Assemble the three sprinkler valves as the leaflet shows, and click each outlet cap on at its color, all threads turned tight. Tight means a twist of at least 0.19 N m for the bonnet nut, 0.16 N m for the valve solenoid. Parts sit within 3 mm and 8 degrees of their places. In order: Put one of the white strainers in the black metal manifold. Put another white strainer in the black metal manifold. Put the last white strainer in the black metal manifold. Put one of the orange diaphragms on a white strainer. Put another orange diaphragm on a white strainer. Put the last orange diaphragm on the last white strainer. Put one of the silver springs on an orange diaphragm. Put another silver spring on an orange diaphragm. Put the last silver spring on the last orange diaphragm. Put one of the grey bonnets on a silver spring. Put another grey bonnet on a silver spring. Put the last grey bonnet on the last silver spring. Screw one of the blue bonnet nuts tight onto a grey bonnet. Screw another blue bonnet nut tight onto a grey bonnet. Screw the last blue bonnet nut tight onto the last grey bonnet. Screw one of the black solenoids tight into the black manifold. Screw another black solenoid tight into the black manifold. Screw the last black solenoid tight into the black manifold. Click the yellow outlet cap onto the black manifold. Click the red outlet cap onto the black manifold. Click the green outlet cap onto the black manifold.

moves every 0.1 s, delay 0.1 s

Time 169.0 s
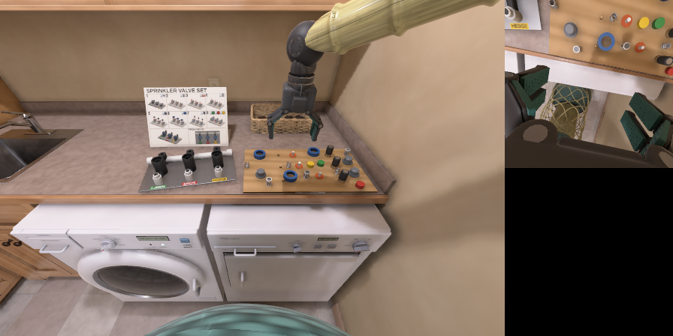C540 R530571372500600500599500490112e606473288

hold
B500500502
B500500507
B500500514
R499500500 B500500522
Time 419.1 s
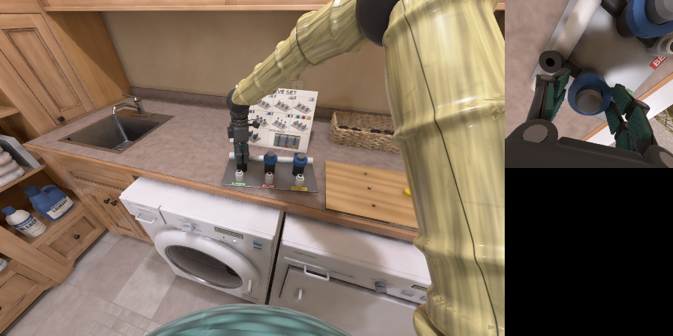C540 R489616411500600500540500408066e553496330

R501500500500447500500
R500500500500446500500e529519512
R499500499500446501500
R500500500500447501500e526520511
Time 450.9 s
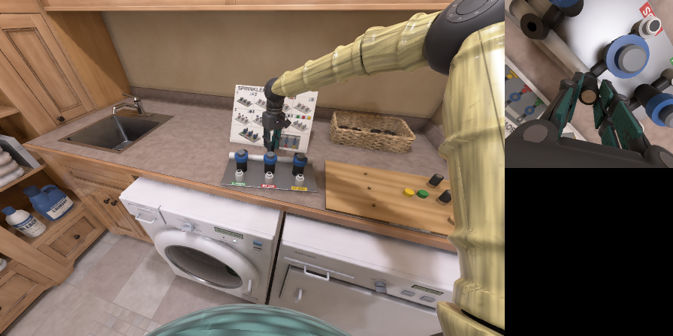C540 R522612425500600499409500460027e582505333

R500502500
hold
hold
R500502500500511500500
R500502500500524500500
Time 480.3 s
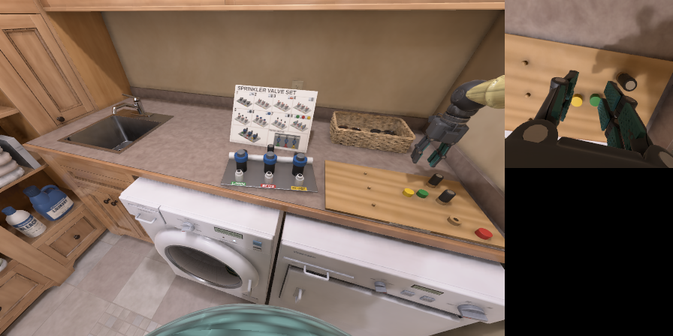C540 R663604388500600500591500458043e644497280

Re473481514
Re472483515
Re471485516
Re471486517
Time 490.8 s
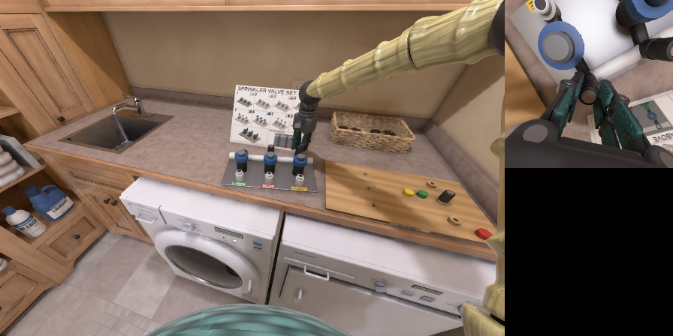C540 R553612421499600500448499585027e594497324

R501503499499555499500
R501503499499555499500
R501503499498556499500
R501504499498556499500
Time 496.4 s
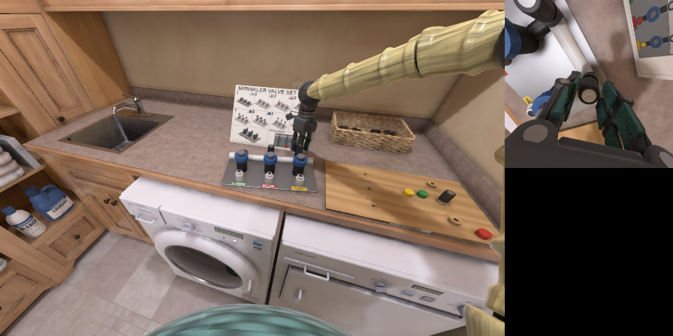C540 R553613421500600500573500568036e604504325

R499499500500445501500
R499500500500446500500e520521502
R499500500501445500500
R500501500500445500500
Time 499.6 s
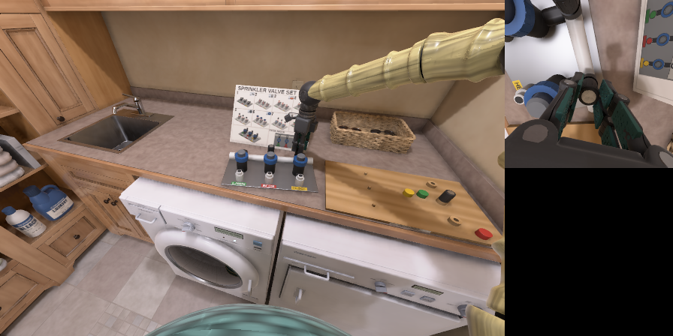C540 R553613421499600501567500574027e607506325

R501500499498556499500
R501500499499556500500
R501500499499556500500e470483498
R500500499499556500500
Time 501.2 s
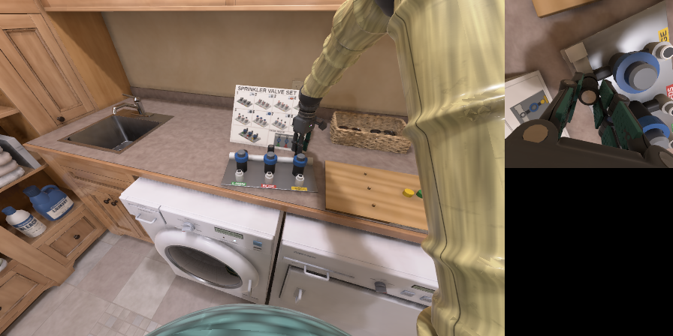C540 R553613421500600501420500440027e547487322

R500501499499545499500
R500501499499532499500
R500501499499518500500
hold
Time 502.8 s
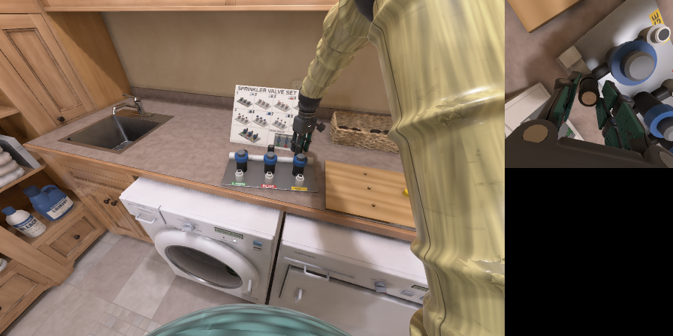C540 R553614421500600500419500441036e542488323

R499499500500445501500
R500500500500445501500
R500500500500446501500
R499500499500446501500e541505500
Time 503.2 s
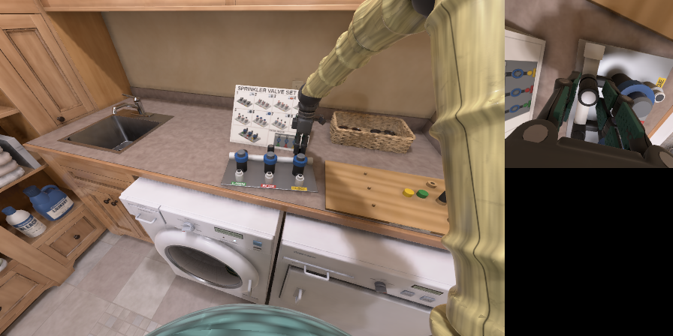C540 R553613421500600500488500401036e559487323

R499499499501446500500
R501500500501446500500e539509501
R500500500500446500500
R500500500500446501500
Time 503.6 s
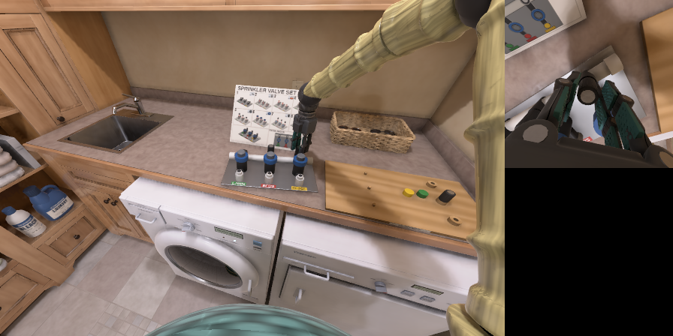C540 R553613421501600500572500431036e580491323

R499499500500445501500e537516503
R499499500500445500500
R500500500500446500500e532518503
R499501500500446500500
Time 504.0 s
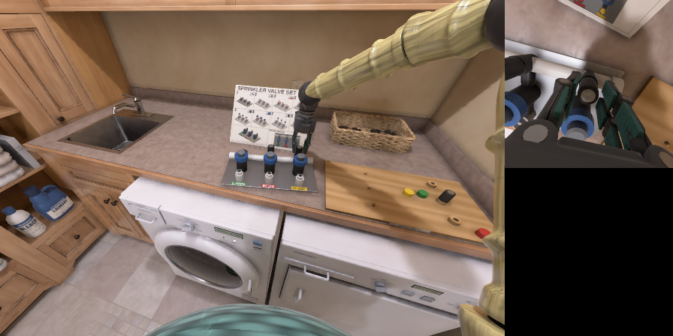C540 R553613421500600500600500496036e591496324

R500500500500446500500
R500500499500446500500e527520502
R499499500500445501500
R500500500500445501500
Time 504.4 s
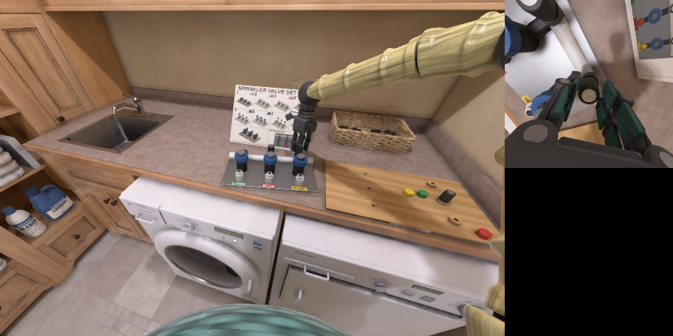C540 R553613421500600500572500570036e603504325

R500500500500446500500e521519502
R499500499500446500500
R499500500500445501500
R500500500500445501500e517519502
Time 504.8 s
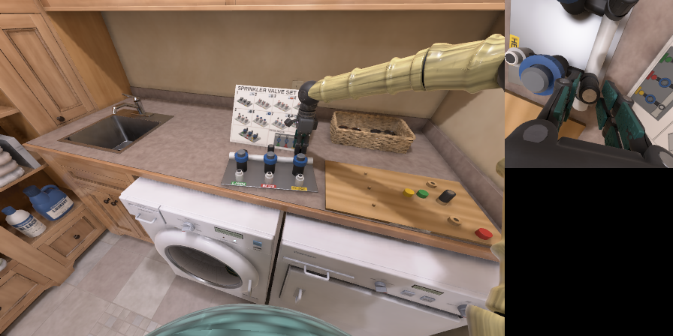C540 R553613421500600500487500599036e614514326

R500500500501446500500
R500500500501446500500e514518502
R499500499500446500500
R499500500500447500500e511517502
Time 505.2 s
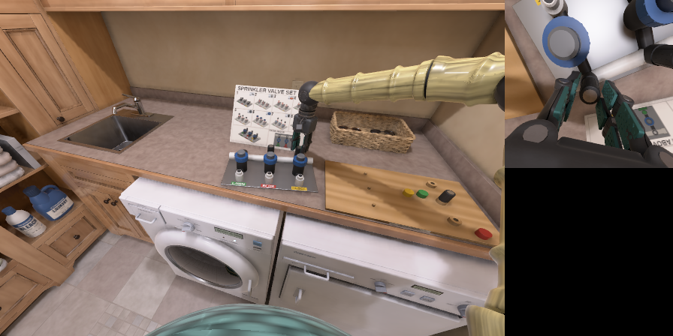C540 R553613421500600500425500566036e619520327

R500500500500456500500
R500500500500468500500
R499500500500481500500
hold
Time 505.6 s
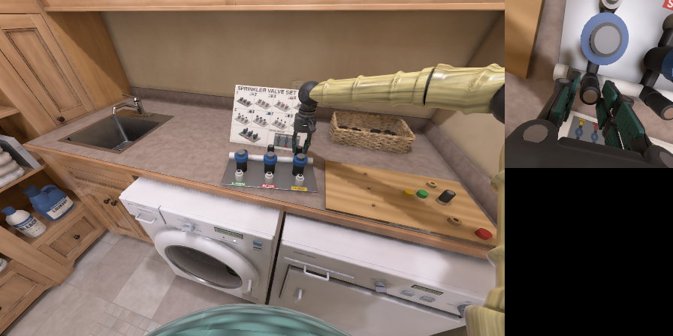C540 R553613421500600500401500513036e622526327

hold
R500499499500500500464
hold
hold
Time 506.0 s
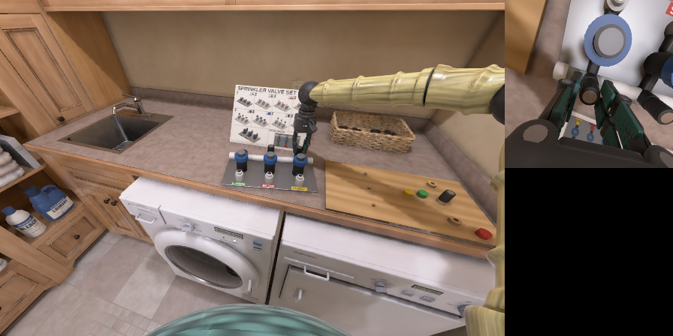C540 R553613421500600500401500510028e622526327

hold
R501500500500501500500
R501500500500509500500
R501500500500520500500e499497499
R501500500500533500500
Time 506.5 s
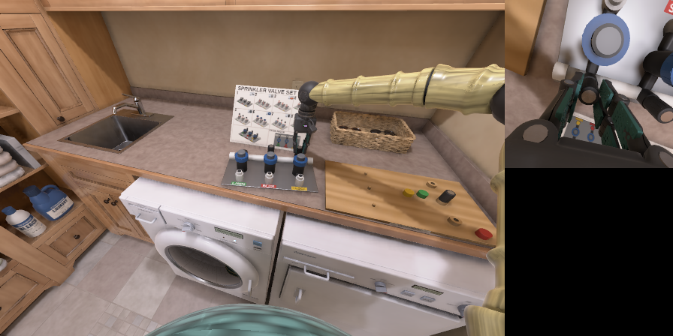C540 R553613421500600500402500519027e622525327

R501500500500545500500e494489498
R501500500500552500500
R501500500500555500500
R501500500500555500500e488483498
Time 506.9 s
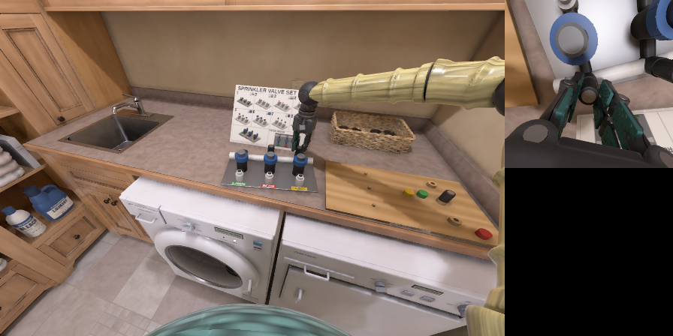C540 R553613421500600500435500576027e618519327

R500500500500555499500
R501500500499556499500e484482498
R501500500499556499500
R501500500499555499500e481481498
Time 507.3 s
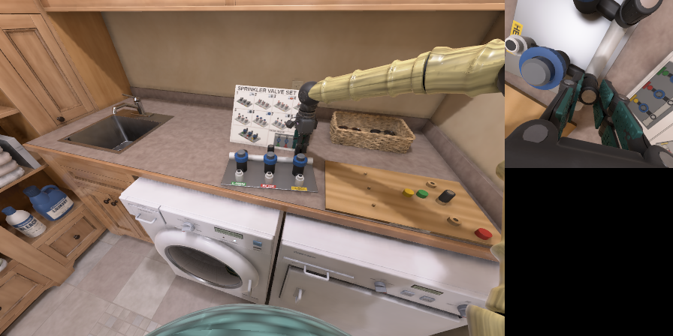C540 R553613421499600501502499600027e613514326

R500500499499555499500
R500500499499556499500
R500500499498556499500e476482499
R500500499498555500500
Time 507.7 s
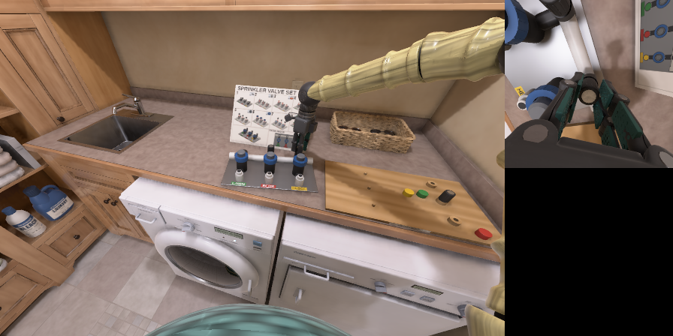C540 R553613421500600501574499567027e604505325

R500501499499555500500
R500501499499555500500e469483498
R500501499499555500500
R500501499499555500500e468485499
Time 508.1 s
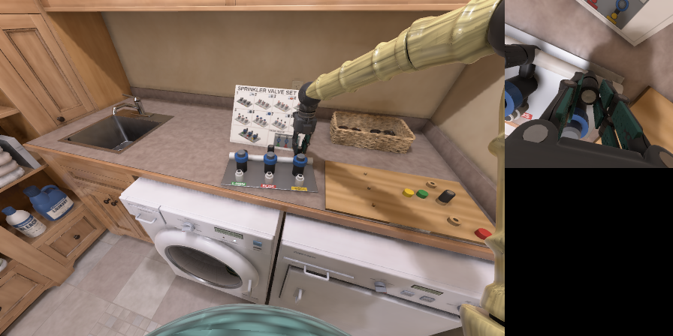C540 R553613421500600501600500491027e593497324

R500501499499555500500
R500501499499555500500e464488499
R499501499499555499500
R499501499499555499500e461491500
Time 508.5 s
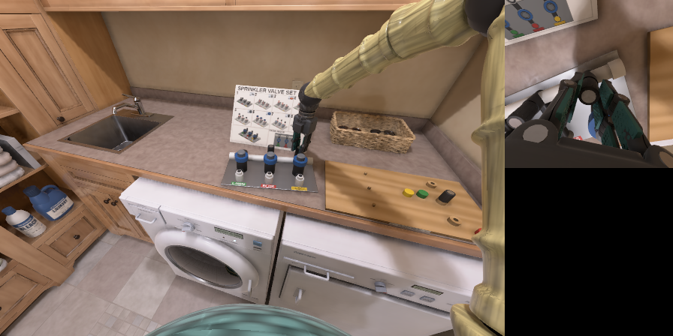C540 R553613421499600501561501421027e579491323

R499501500499555499500
R500501500499555499500
R500501500498555499500e459498501
R499501500498555499500
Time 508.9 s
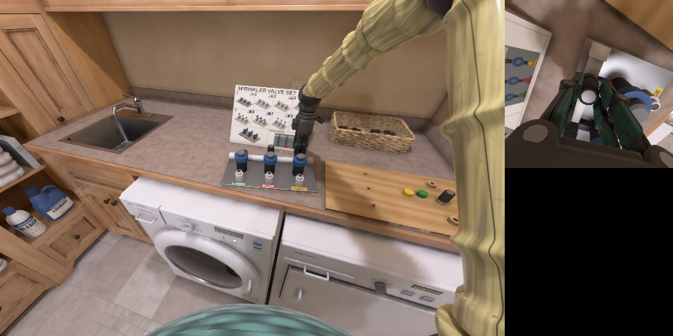C540 R553613421500600501473501404027e558487322

R499501500499555500500
R499502500499554500500
R499502500499554500500e462507501
R500502500499547500500
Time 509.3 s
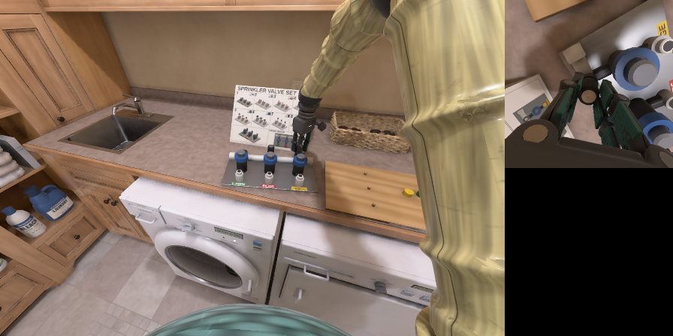C540 R553614421500600501411500454027e540488322

R500502500499535500500
R500502500499521500500
R500502500499509500500
hold
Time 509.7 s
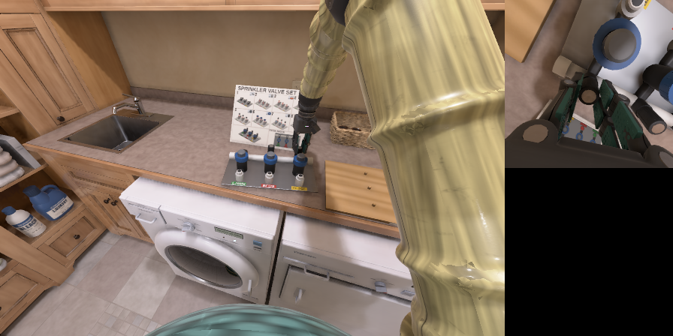C540 R553613421500600500400500495027e534489322

hold
R499501500500501500510
R499501500500501500509
R500501500
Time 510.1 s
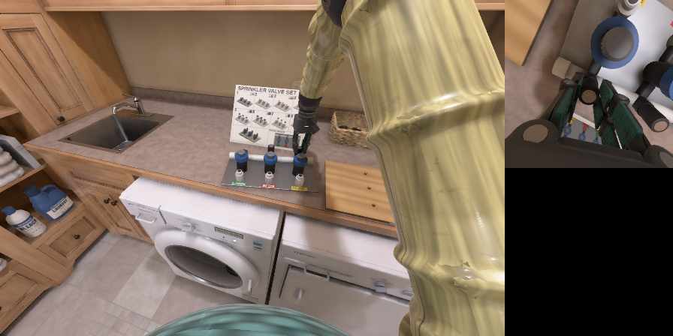C540 R553613421500600500400500497030e533490323

hold
R500500499500498500500
R499500500500493500500
R499500500500486500500
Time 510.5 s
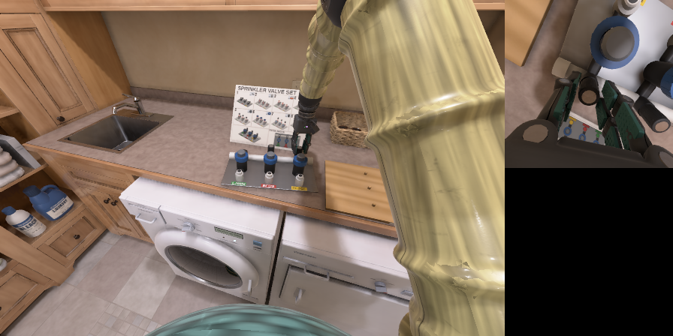C540 R553614421500600500400500497036e533490323

R500499500500478500500
R501499500500474500500e521495500
R500499500500477500500
R500500500500484500500
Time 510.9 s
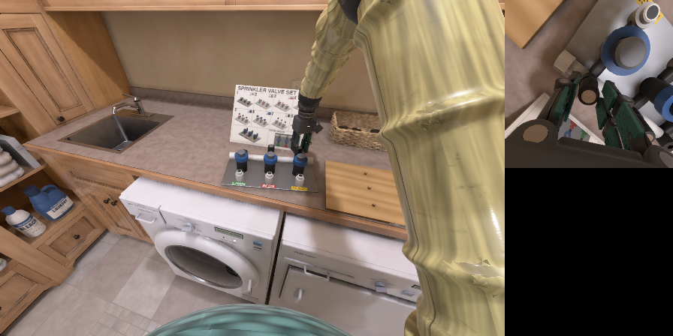C540 R553614421500600500405500468036e539488323

R499500500500492500500
hold
hold
R500500499500501500464
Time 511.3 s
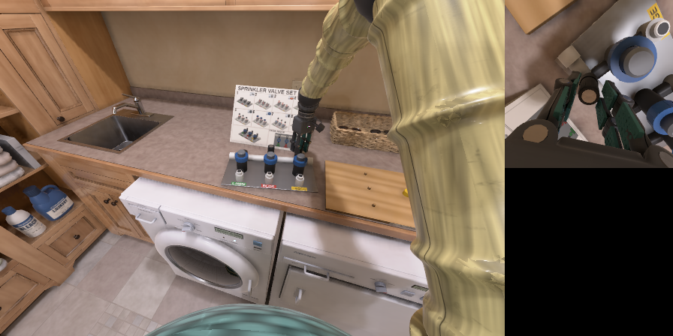C540 R553614421500600500411500454036e542488323

hold
R500500500500500500500
hold
R500500500500501500500
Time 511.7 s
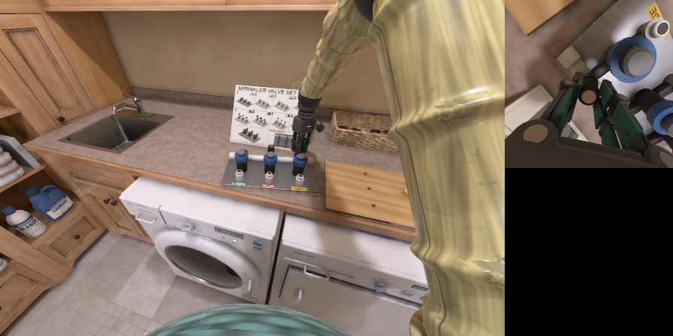C540 R553614421500600500411500454027e542488323

R500500500500507500500
R500500500500515500500
R499500500500524500500
R499500500500528500500
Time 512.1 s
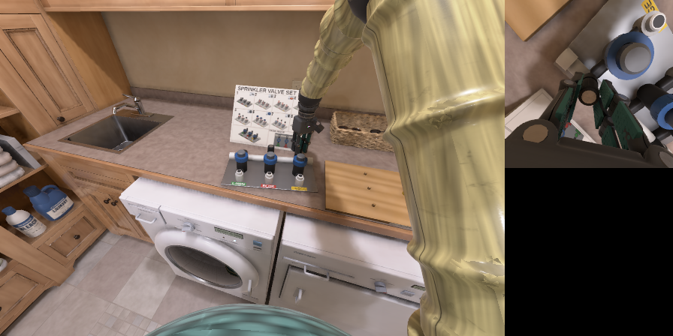C540 R553614421500600500404500472028e538489323

R499500500500524499500
R499500500500517499500
R500500500500510500500
hold
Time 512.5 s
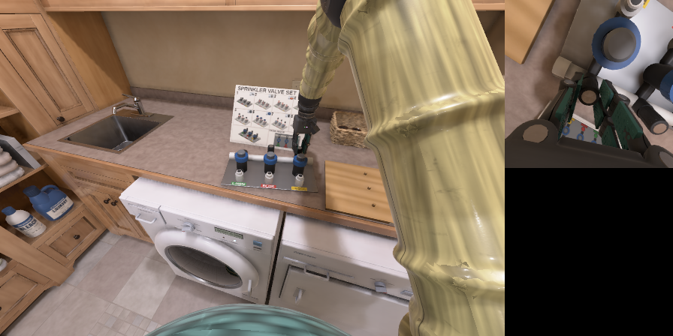C540 R553614421500600500400500496027e533490323

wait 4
R500501500
Re504500501
hold
hold
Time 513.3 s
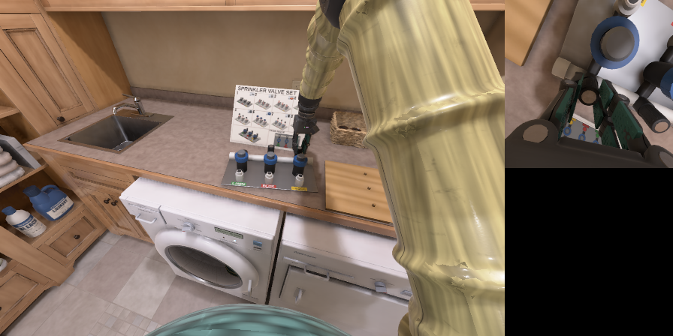C540 R553614421500600500400500497027e534490323

R500501500500501500510
R500501500500501500509
hold
R500500500500500500500
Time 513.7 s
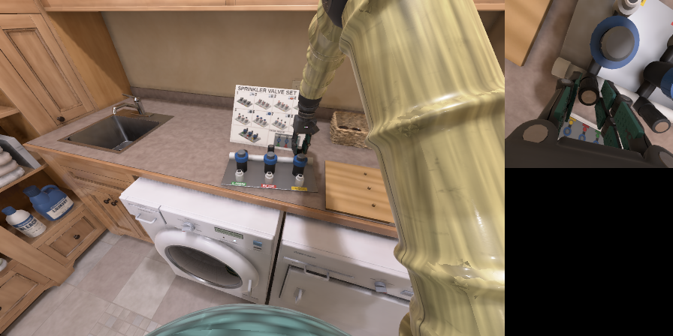C540 R553614421500600500400500497036e534490323

R500499500500498500500
R500499500500491500500
R500500500500483500500
R500500500500474500500
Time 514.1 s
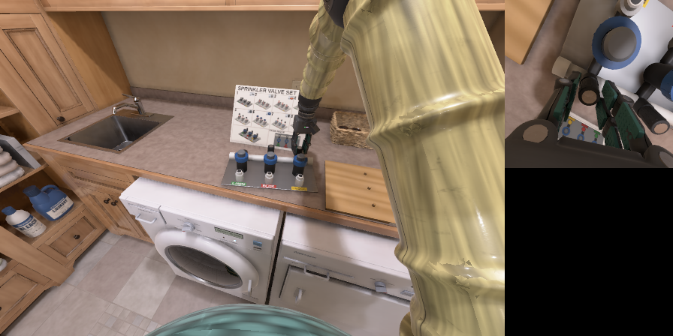C540 R553614421500600500401500488036e536489323

R500499500500468500500
R500499500500472500500
R500499500500481500500
R500500500500491500500
